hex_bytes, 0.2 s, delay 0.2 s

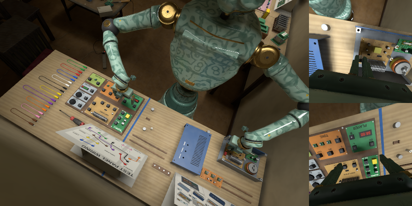R -99 904 472, 1 100 -1, 89 -1 -46, 110. L 552 945 190, -1 100 -1, 86 0 -52, 11. Base. Camera 1034, 9 89 44, 100 -10 0

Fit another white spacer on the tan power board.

8008008008008008000007F480B829812815800FFF800800800
